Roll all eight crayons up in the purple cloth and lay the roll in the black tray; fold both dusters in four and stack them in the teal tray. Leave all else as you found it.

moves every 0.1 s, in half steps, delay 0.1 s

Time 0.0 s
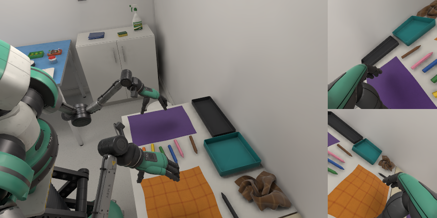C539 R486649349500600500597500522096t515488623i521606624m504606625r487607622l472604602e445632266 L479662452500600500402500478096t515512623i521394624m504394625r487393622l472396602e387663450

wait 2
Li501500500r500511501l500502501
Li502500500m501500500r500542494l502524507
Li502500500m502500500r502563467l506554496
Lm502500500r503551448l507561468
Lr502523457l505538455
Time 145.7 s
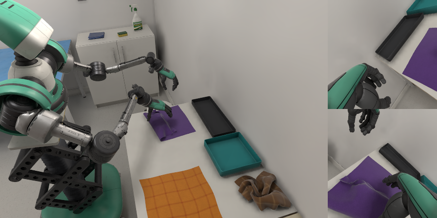C539 R483686467500600501593499536096t515488623i521605624m504606626r487606621l472604602e438640375 L500677523500600500401500512031t515476624i521430625m504430625r488429621l472427609e394645529

R498522500
R498520500
R500516500
R500512500
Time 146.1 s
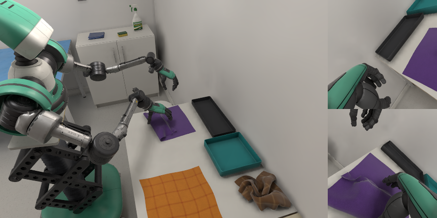C539 R483692467500600500593500536096t515488623i521605624m504606626r487606621l472604602e437642375 L500677523500600500401500512031t515476624i521430625m504430625r488429621l472427609e394645529

R500510500
R500512500
R500512500
hold
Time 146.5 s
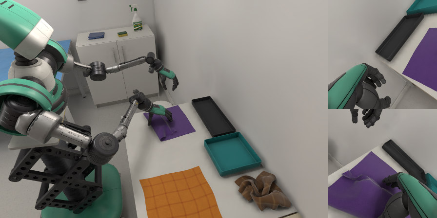C539 R483695467500600501593499536096t515488623i521605624m504606626r487606621l472604602e436643375 L500677523500600500401500512031t515476624i521430625m504430625r488429621l472427609e394645529

hold
hold
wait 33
Rt500505502i500498501m500498500r500497500l500499501
Rt500507502i500499500m500500499r500495500l500497502
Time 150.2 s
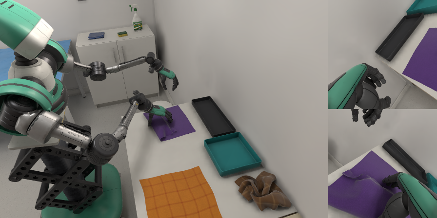C539 R483696467500600501593499536096t515488623i521605624m504606626r487606621l472604602e436643375 L500677523500600500401500512031t515476624i521430625m504430625r488429621l472427609e394645529

Rt500511503i500497501m500499500r500496500
Rt501501501m500497500
Rt501502500i500496501m500498500r500496500l500496502
Rt500497499i500498500r500498500l500499501
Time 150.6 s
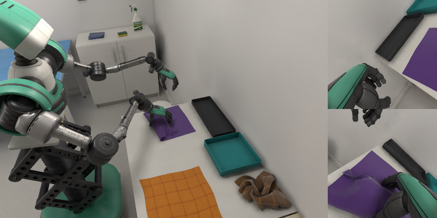C539 R483696467500600501593499536093t515495625i521603625m504604625r487602621l472601604e436643375 L500677523500600500401500512031t515476624i521430625m504430625r488429621l472427609e394645529

Rt500499500i500499500r500497500l500498501
Rt500504501i500499500m500498500r500497500l500498501
Rt500499500i500499500r500500501l500501500
Rt500499500m500499500r500498500l500499500
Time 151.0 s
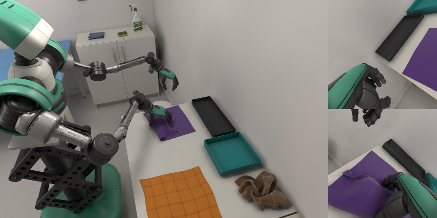C539 R483696467500600501593499536090t515496625i521599626m504602625r487598621l472597606e436643375 L500677523500600500401500512031t515476624i521430625m504430625r488429621l472427609e394645529

Rt500505501i500497500m500498500r500498500
Rt500499500i500501500m500499500r500500499l500502499
Rt500504501i500498501m500498501r500498500l500501500
Rt500497499i500501500m500499500r500503500l499505498
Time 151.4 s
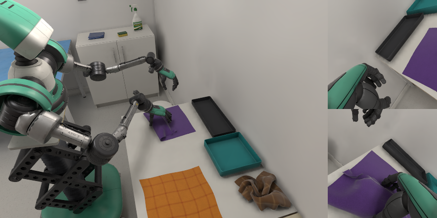C539 R483696467500600501593499536089t515496625i521599626m504600625r487597621l473595607e436643375 L500677523500600500401500512031t515476624i521430625m504430625r488429621l472427609e394645529

Rt500501500i500499500r500499500l500501500
Rt500506501i500497500m500498500r500498500l500499500
Rt500499499i500501499r500499500l500499500
Rt500498499m500499500r500499500
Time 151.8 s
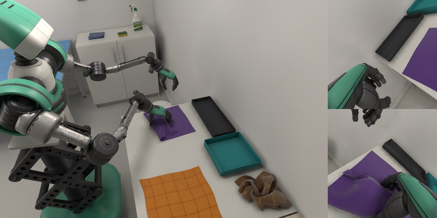C539 R483696467500600501593499536086t515497625i521597626m504599625r488596621l473596606e436643375 L500677523500600500401500512031t515476624i521430625m504430625r488429621l472427609e394645529

Rt500502500i500499500m500499500r500498500l500499501
Rt500499500i500499500m500501500r500501500l500501500
Rt500505501i500497501m500499500r500497500l500497501
Rt500499500i500499500r500499500l500501500
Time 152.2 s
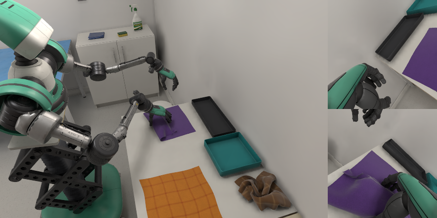C539 R483696467500600501593499536085t515497625i521596626m504598626r488595621l472596606e436643375 L500677523500600500401500512031t515476624i521430625m504430625r488429621l472427609e394645529

Rt500502500i500498500m500496500r500499500l500499500
Rt500501499r500501500l500502499
Rt500502499
Rt500501500i500499500r500497500l499500500
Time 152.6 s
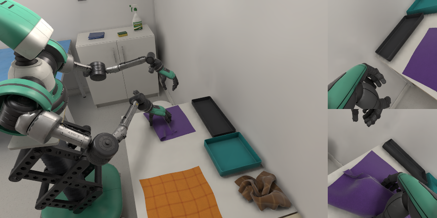C539 R483696467500600501593499536081t515499625i521594626m504594626r488594621l473592608e436643375 L500677523500600500401500512031t515476624i521430625m504430625r488429621l472427609e394645529

Rt500508501i500495500m500497500r500494500l499498501
Rt500513501i500492500m500495499
Rt500513501m500495500
Rt500512500i500493500m500495500r500497500l500498500
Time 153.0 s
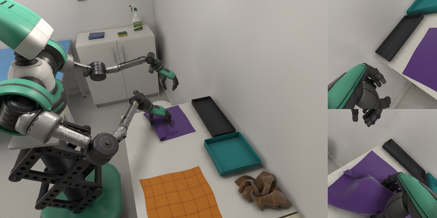C539 R483695467500600501593499536071t515504625i521590626m504591625r488589621l472590609e436643375 L500677523500600500401500512031t515476624i521430625m504430625r488429621l472427609e394645529

Ri500493500r500496500
Rt500511500l500498500
Ri500493500m500495499r500498500l500499500
Rt500512499i500493500r500498500
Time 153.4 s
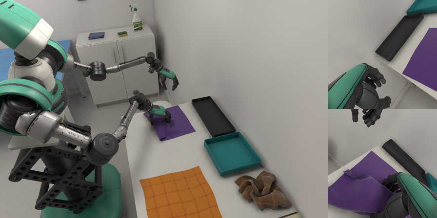C539 R484695467501600501593499536069t516506625i521589625m504590625r488587621l472587609e436643375 L500677523500600500401500512031t515476624i521430625m504430625r488429621l472427609e394645529

Rm500495500l500499500
Ri500493500
Rt500510499m500495500l500498500
Rt500507500i500494500l500498500
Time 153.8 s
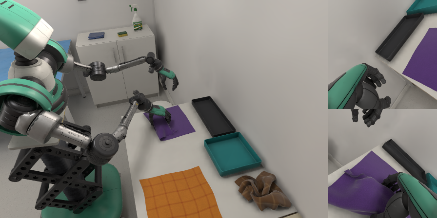C539 R483695467501600501593499536068t516505625i521588625m505589625r487587621l473586609e436643375 L500677523500600500401500512031t515476624i521430625m504430625r488429621l472427609e394645529

Rt499506500i500495500r500499500l500498500
Rt499505500i500496500
Rt499504500i500497500m499497500l500499500
Rt500503500
Ri500498500
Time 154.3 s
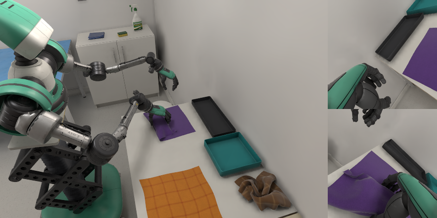C539 R483695467501600501593499536069t515504624i521588625m505589625r487587621l473583609e436643375 L500677523500600500401500512031t515476624i521430625m504430625r488429621l472427609e394645529

Rt500503500
hold
hold
Rt500503500
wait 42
Rt500508500i500496500m500496500r500499500
Rt500513500i500493500m500495500
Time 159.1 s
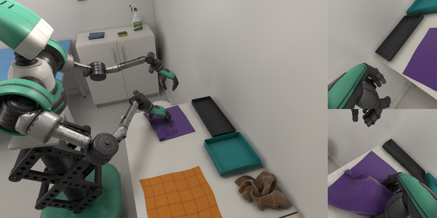C539 R483695467501600501593499536070t515503624i521587625m504588625r487586621l473583609e436643375 L500677523500600500401500512031t515476624i521430625m504430625r488429621l472427609e394645529

Rt500519500i500490500m500494500r500498500
Rt500520500i500489500m500493500
Rt500520499r500498500l500499500
hold
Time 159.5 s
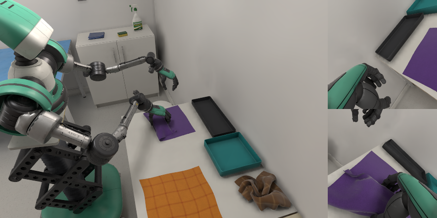C539 R483695467501600501593499536067t516505624i521587625m504588625r487586621l473583609e436643375 L500677523500600500401500512031t515476624i521430625m504430625r488429621l472427609e394645529

hold
hold
hold
hold
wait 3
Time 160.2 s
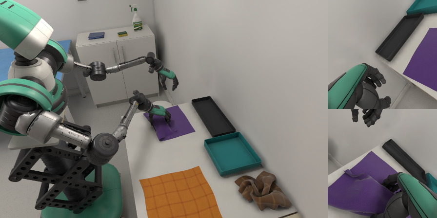C539 R483695467501600501593499536067t516505624i521587625m504588625r487586621l473582609e436643375 L500677523500600500401500512031t515476624i521430625m504430625r488429621l472427609e394645529

hold
hold
hold
hold
hold
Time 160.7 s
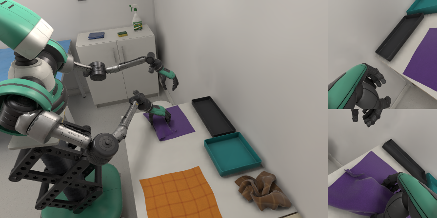C539 R483695467501600501593499536067t516505624i521587625m504588625r487586621l473582609e436643375 L500677523500600500401500512031t515476624i521430625m504430625r488429621l472427609e394645529

hold
hold
hold
hold
